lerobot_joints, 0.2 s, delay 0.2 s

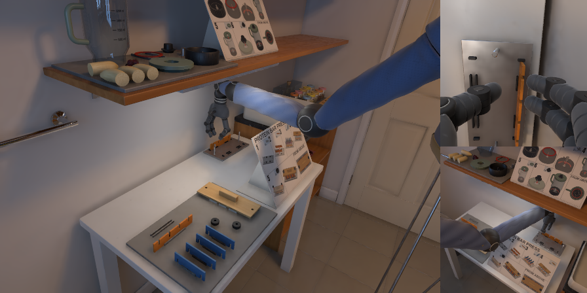R joints 35 21 27 53 0 -89 -14, 845 -757 104, 5 -4 -100, 94 -34 6, 30, tips 0 -27 176, 15 26 178, -15 26 178. Torso joints 930. Base. Camera 443 531 732, 25 -85 -46, -95 -31 6
{"j1.pos": 35.0, "j2.pos": 21.2, "j3.pos": 27.1, "j4.pos": 53.3, "j5.pos": 0.2, "j6.pos": -89.4, "j7.pos": -14.0, "grip.pos": 20, "thumb_x.pos": 0.0, "thumb_y.pos": -27.0, "thumb_z.pos": 176.5, "index_x.pos": 15.2, "index_y.pos": 25.7, "index_z.pos": 178.0, "middle_x.pos": -15.2, "middle_y.pos": 25.8, "middle_z.pos": 178.2, "t1.pos": 929.7, "forward.pos": 0.0, "left.pos": 0.0, "turn_left.pos": 0.0}

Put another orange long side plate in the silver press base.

{"j1.pos": 31.5, "j2.pos": 15.5, "j3.pos": 22.0, "j4.pos": 64.7, "j5.pos": 3.0, "j6.pos": -95.6, "j7.pos": -9.7, "grip.pos": 20, "thumb_x.pos": 0.0, "thumb_y.pos": -27.1, "thumb_z.pos": 176.5, "index_x.pos": 15.2, "index_y.pos": 25.5, "index_z.pos": 177.9, "middle_x.pos": -15.2, "middle_y.pos": 25.5, "middle_z.pos": 178.1, "t1.pos": 929.7, "forward.pos": 0.0, "left.pos": 0.0, "turn_left.pos": 0.0}
